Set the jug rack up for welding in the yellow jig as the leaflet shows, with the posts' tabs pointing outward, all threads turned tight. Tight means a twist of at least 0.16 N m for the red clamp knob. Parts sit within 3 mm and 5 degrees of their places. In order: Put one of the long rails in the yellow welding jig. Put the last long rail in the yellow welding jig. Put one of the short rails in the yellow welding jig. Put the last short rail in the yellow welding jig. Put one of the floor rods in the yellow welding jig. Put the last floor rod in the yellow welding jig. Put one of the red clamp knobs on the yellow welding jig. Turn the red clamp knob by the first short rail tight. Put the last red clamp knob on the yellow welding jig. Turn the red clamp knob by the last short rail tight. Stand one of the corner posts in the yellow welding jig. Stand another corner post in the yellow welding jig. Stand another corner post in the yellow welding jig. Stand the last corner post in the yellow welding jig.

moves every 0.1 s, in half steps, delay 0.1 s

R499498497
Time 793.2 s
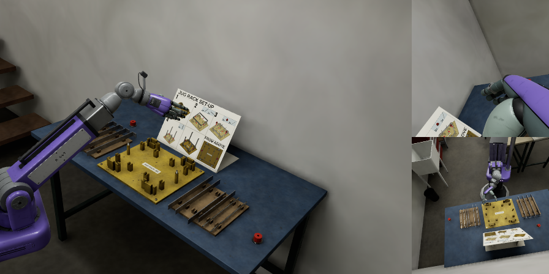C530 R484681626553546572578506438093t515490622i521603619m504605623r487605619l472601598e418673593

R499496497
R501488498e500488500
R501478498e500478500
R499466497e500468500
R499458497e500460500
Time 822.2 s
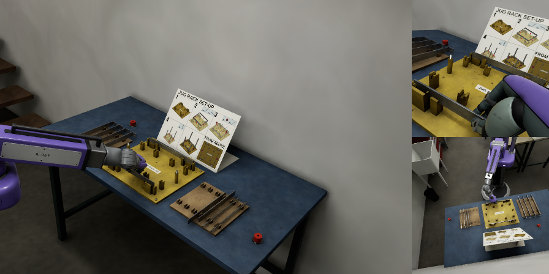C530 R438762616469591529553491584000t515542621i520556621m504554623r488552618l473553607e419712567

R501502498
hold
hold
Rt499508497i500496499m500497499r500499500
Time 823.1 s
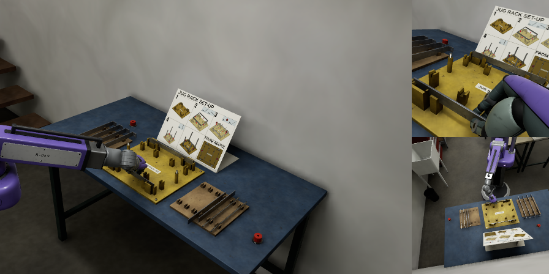C530 R438763616469591529554492584001t515540621i520557622m504555623r488553618l473554607e420713567

Rt499495500i500505501m500505500r500506500l500505501
Rt500494500i500505501m500505500r500507501l500506501
Rt500495500
Rt500499501i501499500m500501500l499504500
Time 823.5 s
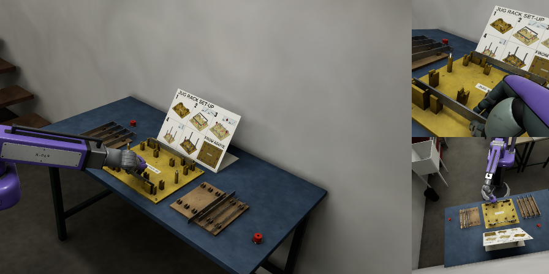C530 R438763616469591529554492584011t515535621i520562623m503560622r488559619l473560608e420713567

R498480499t500500501i501499500m500501501l499504500
R499452497r500501500l499504500
R508440493500504500500l499503500
R523446489497514501500
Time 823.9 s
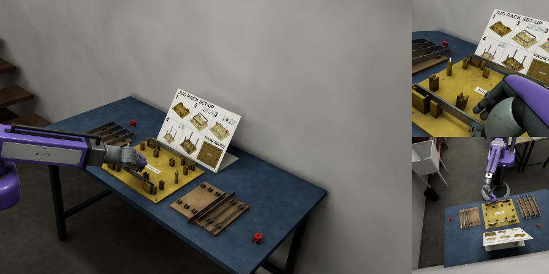C530 R438757616469591529554492584012t515535622i521561622m503561623r488561619l472564608e419710567

R543464478497524503500
R563478469494534504500
R575490462493538506500
R579494462493540506500
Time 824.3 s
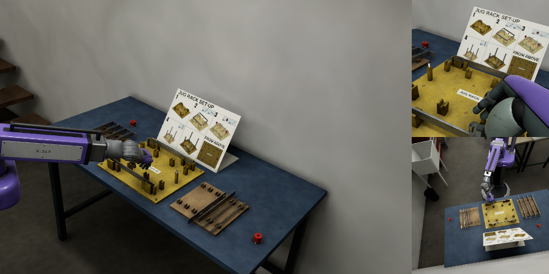C530 R448751612472591531568496573012t515535622i521561623m503562623r488561619l472565608e421703565

R582496461493542506500
R582498461491542505500
R582500461492542503500
R583502459492542503500
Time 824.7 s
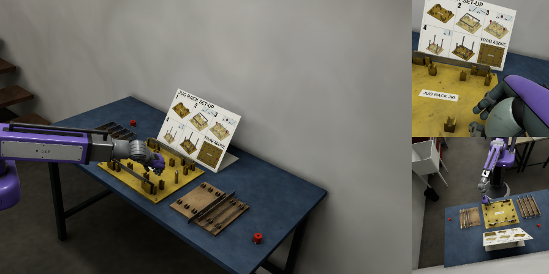C530 R464750604477592533586502552012t515535622i521561623m503562623r488561619l472565608e429701562

R580504460494542504500
R581504458494542504500
R583506459494542504500
R585506460491542505500
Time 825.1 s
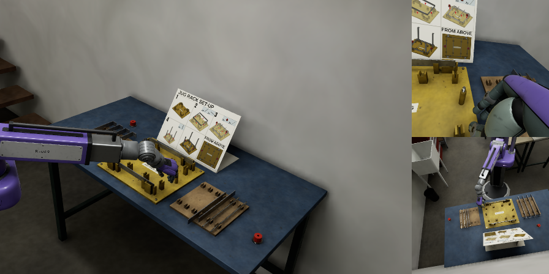C530 R481751596484592535597507525012t515535622i521561623m503562623r488561619l472565608e437700561

R582506461491540505500
R582504461492542503500
R583504459492542503500
R583506459492542503500
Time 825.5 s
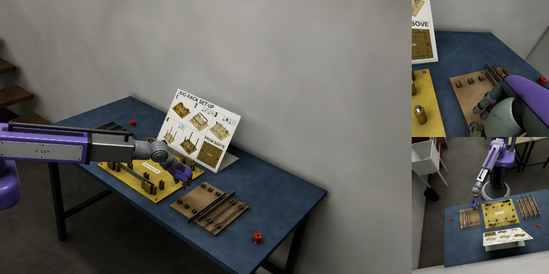C530 R497752589491594534599511497012t515535622i521561623m503562623r488561619l472565608e449700562

R583508459494542504500
R582508461494542504500
R582508461492542503500
R579508462492542503500
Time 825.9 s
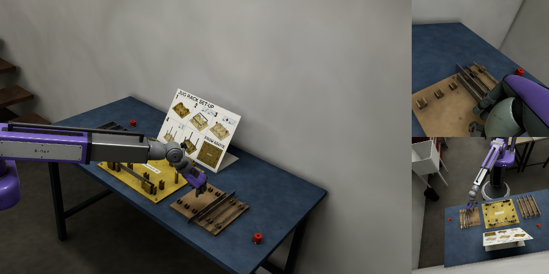C530 R514754581497595532594513469012t515535622i521561623m503562623r488561619l472565608e462700563

R576508464492540503500
R572510467492538503500
R559518472495532502500
R540526481495524502500
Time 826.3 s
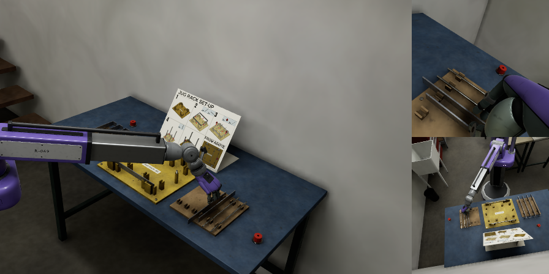C530 R530756574503596527582513445012t515535622i521561623m503562623r488561619l472565608e477701566

R520522490497514501500
hold
R499502497
hold
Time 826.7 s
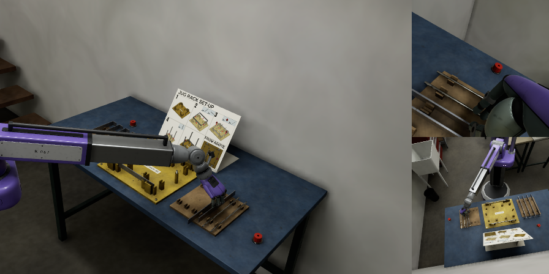C530 R534760572504596526577513438012t515535622i521561623m503562623r488561619l472565608e484704567

hold
R499516497
R497536497500502500500t500502500i500498500m501497500r500499500l501494500
R497546497i500499500m501498500r500496500
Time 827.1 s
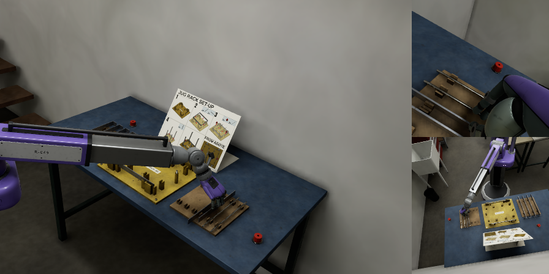C530 R534762571504597526577513437012t515535622i521561622m503561623r488561619l472565608e483706567

R499542497t501509497i500495499m500497499
R499526497t500501500i500499500m500498500r500499500
Rt500503499i500498500m500498499r500499500
Rt501508497i500495499m500496499l500499500
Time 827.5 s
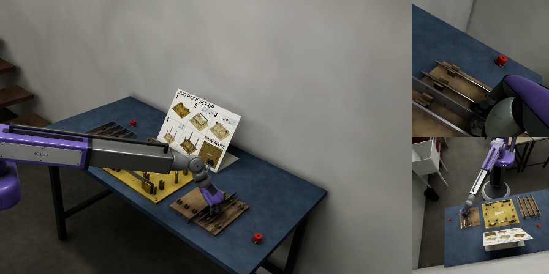C530 R534770571505597526576513437004t515539621i521558622m504558623r488558619l473559608e484713567

Rt501510496l499500500
Rt501508497m500497499r500494500l500496499
Rt501509497i499495499m500496499l500495499
Rt502516493i499490497m501494498
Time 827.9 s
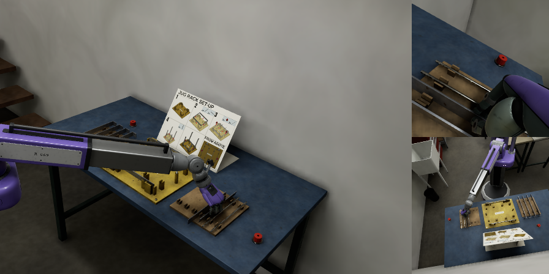C530 R534770571505597526576513437000t515542620i521556621m504556623r487556620l472557607e484713567

Rt503522489i499488496m501493497r501496498
Rt503523488r501495498l501504501
Rt503524488i499488496m500493497
Rr500497499l501502500
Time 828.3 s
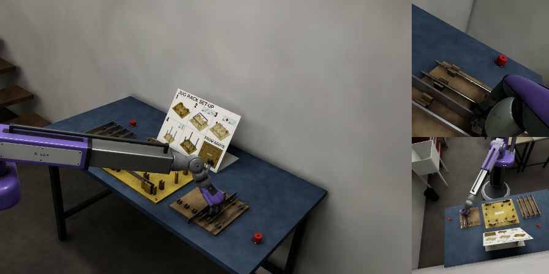C530 R534770571505597526577513437000t515542621i521555621m505555622r488554620l472557607e484713567

Rr500496498l500499500
hold
R498482499
R498456499
R490434507
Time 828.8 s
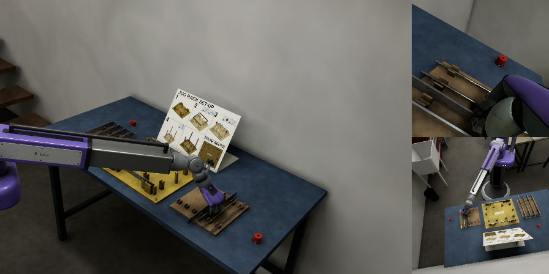C530 R534769571505597526577513437000t515542621i520555621m504555623r487555619l473557608e484712567

R475430517
R455438536499498497500i500487495r501499500l500499500
R431452554496496494500
R415462569496494494500
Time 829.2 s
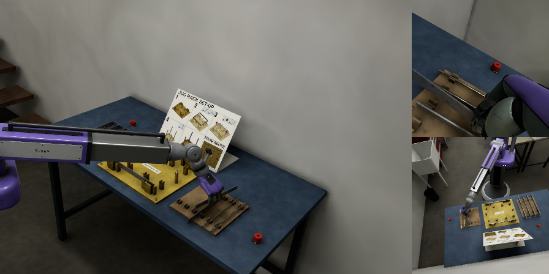C530 R529757574505597525577513437000t516543621i520556621m504554622r487552619l473557607e479702570

R408468575496494494500
R408472575496494494500
R408476575496494494500
R409478573495494496500
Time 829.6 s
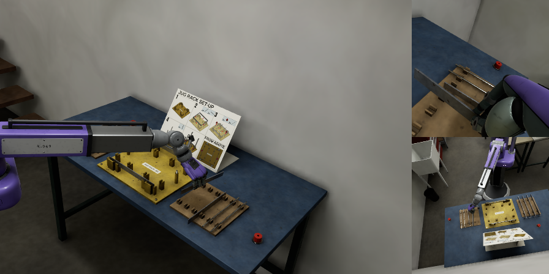C530 R512750589509597523580507440000t516543621i521557622m504554622r488553619l473556607e460697582

R409480573495494496500
R412482572496496494500
R413486570496496494500
R425494558497496497500t501522488i499485494m500493496l500499500
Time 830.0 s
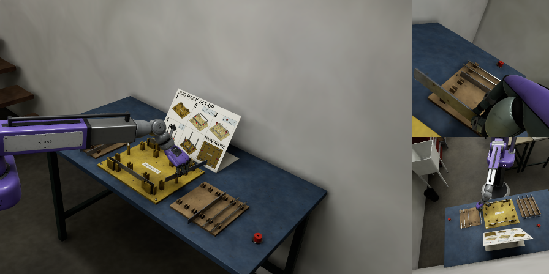C530 R495747603512597519582501442000t516543621i521557622m504554622r488553619l473556607e442695594

R447504539499496497500
R470508522
R487504509500498500500
hold
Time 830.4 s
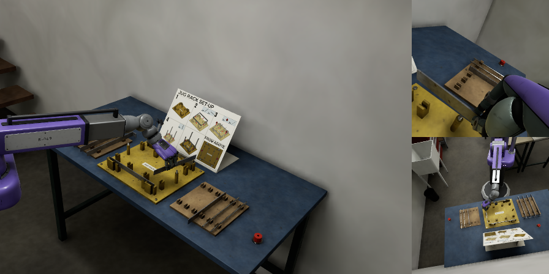C530 R483747612514597518583498444000t515544620i519557621m503554622r488552619l473555607e431696601

R499498497
hold
hold
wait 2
R500496496
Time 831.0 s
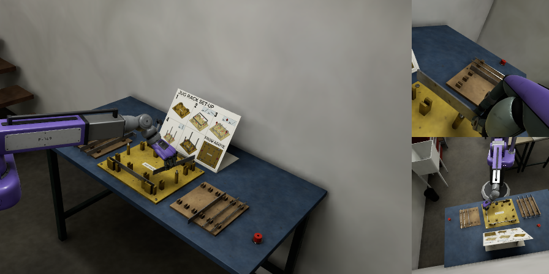C530 R483748613514597518583499445000t515544620i519557621m503554622r488552619l473555607e431696602

hold
hold
hold
R498504499498496495500
R496510500496492489500
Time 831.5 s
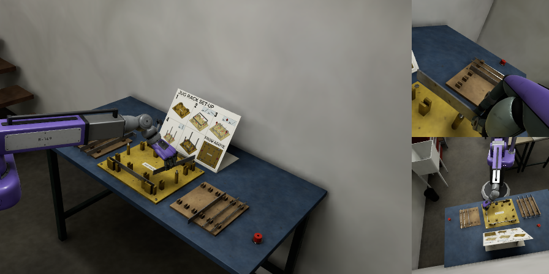C530 R483748613514597518583499445000t515544620i519557621m503554622r488552619l473555607e431696601

R495516502496490485500
R495520502495490487500
R496528500496492489500i501484494m501493497r499500500l500499500
R496532498
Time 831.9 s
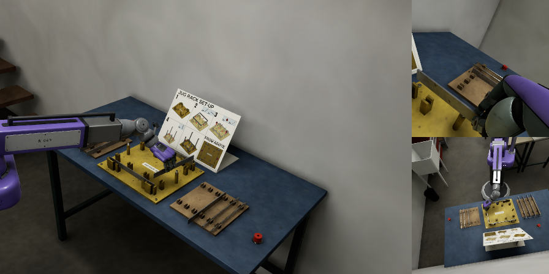C530 R483751613520597516586490450000t515544620i519557621m503554622r488552619l473555607e427702601

R499522497501498498500
R501508498
R500500500t501521489l500499500
R501498503
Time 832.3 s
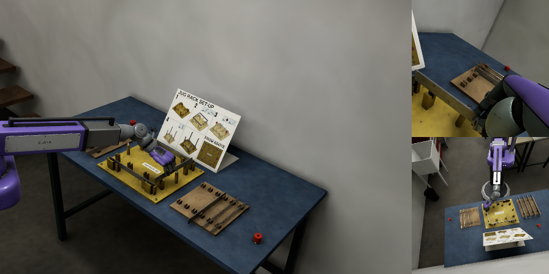C530 R483756613522596516587488452000t515544620i520557621m503555622r487553619l473555607e426706601

R503496503
R504496502
R502500501
R499502497503500497500
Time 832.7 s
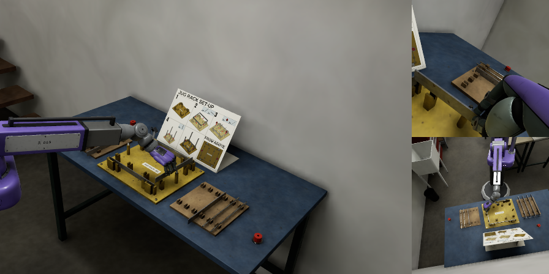C530 R483756614522596516587488452000t515543620i520557621m503555622r487553619l473554607e427706602

R497506497504500495500
R497506497506500496500
R499504497503500497500
hold
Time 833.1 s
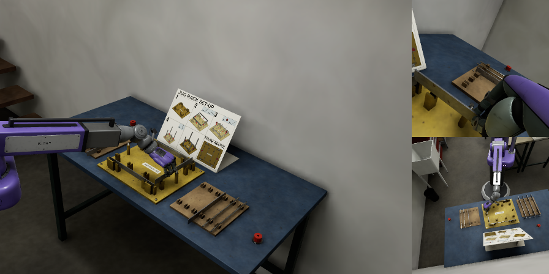C530 R483757614524595518587487452000t515543620i520557621m503555622r487553619l473554607e426708601

R499498497
R497496497
hold
hold
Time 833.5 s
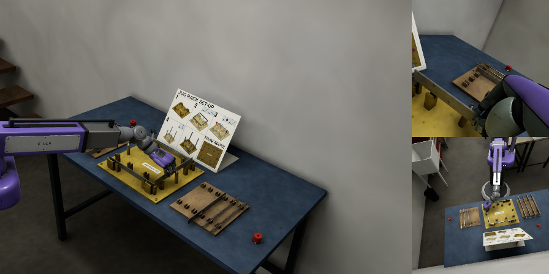C530 R483758614525595518587487452000t515543620i520557621m503555622r487553619l473554607e425708600

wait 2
R499500497502502501500
R497504497502506501500
R497506497502506501500
R499506497
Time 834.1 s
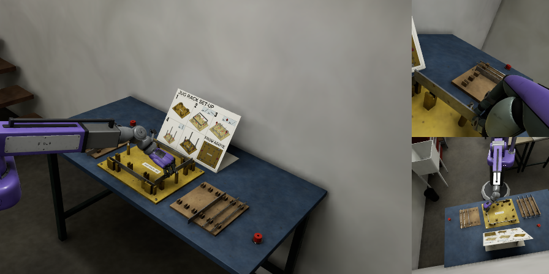C530 R483758614524595519586488450000t515543620i520557621m503555622r487553619l473554607e425709600

R499506497t500521489i500484495l500499500
R499508497
R498508499
R498508499
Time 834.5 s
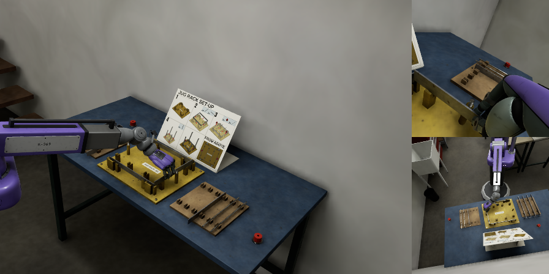C530 R483760614525595519585488449000t515543621i520556621m503554622r487553619l473553607e425710601

R499508497
R499508497i501486495m501494497r501497499l500499500
R501504498
hold
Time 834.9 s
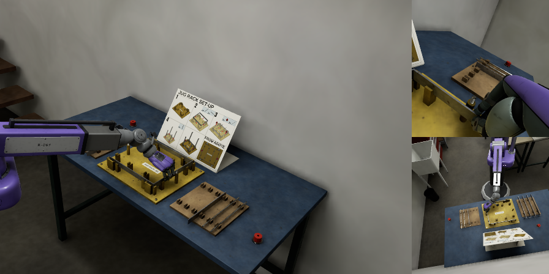C530 R483762614525595519585488449000t515543621i520556621m503554622r487553619l473553607e426712601

Ri499488495l500499500
hold
hold
Rt499516492i499491497m500496498r500499499
Rt500505498i500497499m500499499r500499500
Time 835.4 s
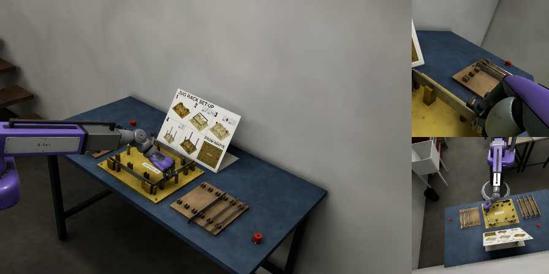C530 R483762614525595519585488449000t515543621i522556621m504554622r488552619l473551606e426712601

Rt500499500i501500500m500501500r500501500l500501500
Ri501500500
Rt500499500i500501500m500501500r500501500l500502500
Rm500501500r500502500l500502500
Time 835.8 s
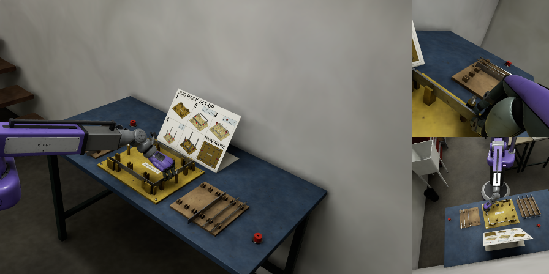C530 R483762614525595519585488449001t516541621i522558622m504556622r488553619l473552607e426712601

Rt499497500i499503501m500503500r500504500l500504501
Rt499493500i499505501m500505500r500508500l500505501
Rl500507501
Rt500497500i499503500m500502500r500503500l500506501
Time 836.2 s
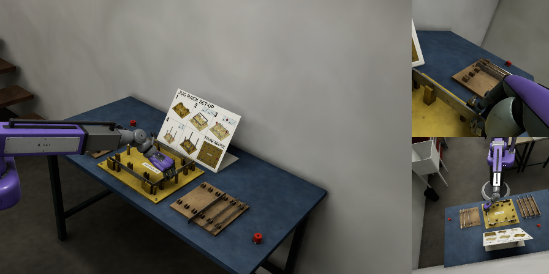C530 R483762614525595519585488449006t515538621i521560622m504558622r488557619l473556607e426712601

R499480497t500496501i499505501m500503501r500504500l500508500
R499454497t500496501i499506501m500504501r500504500l500506500
R503440495i500504501r500504500l500505500
R509442491500502500500i501500500l499504500
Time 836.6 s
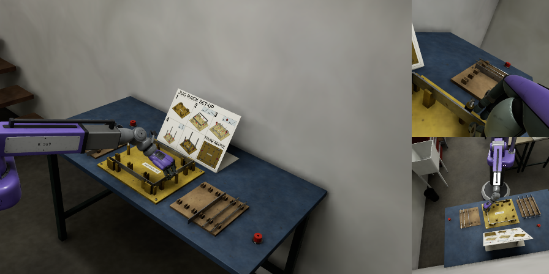C530 R483758614525595519585488449016t515533622i520566623m504563623r488563619l473564608e425709601

R530458474502504501500i501498500l499504500
R555478453506506501500t500499500
R574496435508506502500
R584504428510506502500
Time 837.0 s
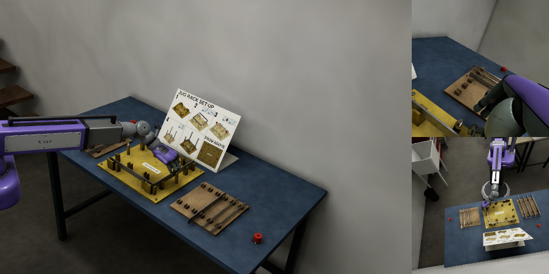C530 R488750609524595519584489447019t515531622i521565623m504565623r488565619l472569608e431702597

R589508426510508502500
R592512425509508500500
R589514426509508500500
R586516427509508500500
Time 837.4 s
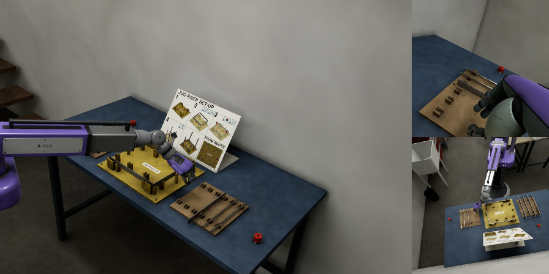C530 R506752595524594525581495442020t515530622i521565623m504565623r488565619l472569608e447703585

R585518431508508502500
R579522433508508502500
R564524446506506501500
R544524461504504500500
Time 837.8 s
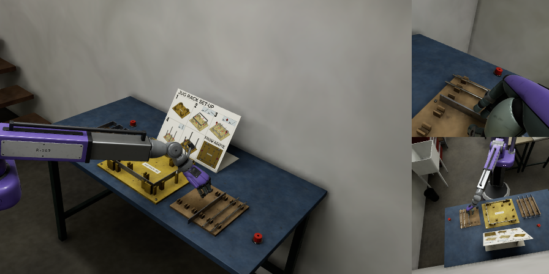C530 R523756582524593529578499438020t515530622i521565623m504565623r488565619l472569608e464706574

R523518480
R509508491501502498500
hold
hold
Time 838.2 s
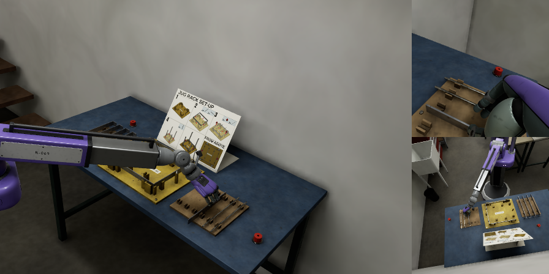C530 R530760577524592531577501437020t515530622i521565623m504565623r488565619l472569608e470710569

hold
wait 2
R497498501
hold
hold
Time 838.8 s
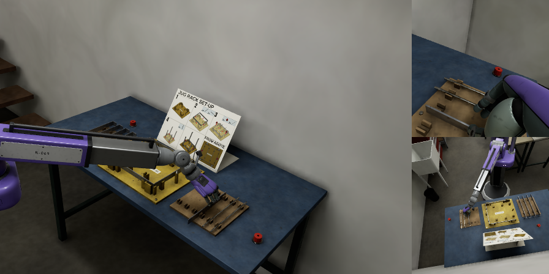C530 R530760577525592530577500436020t515530622i521565623m504565623r488565619l472569608e470710570

hold
R499516497
R499534497t500502500i500496500m500497500r500499500l500503500
R499544497t500505500i500493499m500494500r500496500l501500500
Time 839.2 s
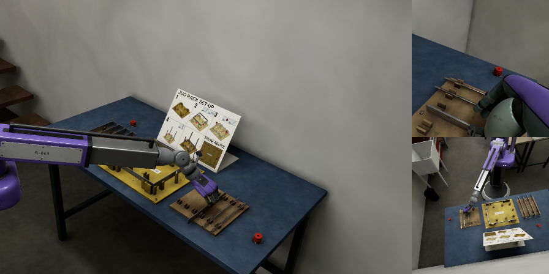C530 R529761577525592530577500436020t515530622i521565623m504565623r488565619l472569608e470711570

R498540499501498498500t500505500
R498524499t500505500i500496499m500495500r500496500l500499500
Rt500502500i500499500m500499500r500496500
Rt501506498i500496499m500497499r500496500l500497500
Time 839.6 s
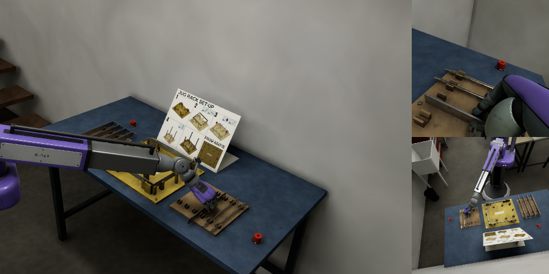C530 R529769577525592531578500437009t515535622i521558622m504559623r488561619l473570608e470718570

Rt500501500i500504501m500499500r500500501l500504500
Rt500501500i500501500r500499500l500501500
Rt500501500i500499500m500499500r500497500l500499500
Rt501509496i500492498m500497498r500493500l500493500
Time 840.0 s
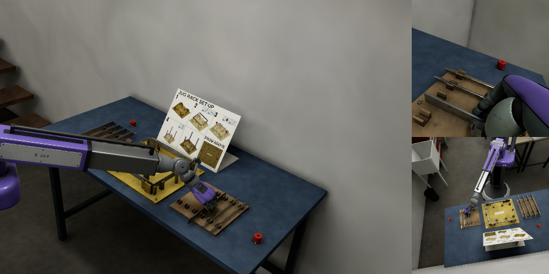C530 R529769577525592531578500437006t515538622i521559622m504557623r488559620l473571608e470718569

Rt500501500i500504501m500498500r500499500l500503500
Rt500497501i500503501m500495500r500497500l500502500
R498498499t500504499i499495499m501499500r500498499l500500499
Rt502516493i499487496m501497498l500493500
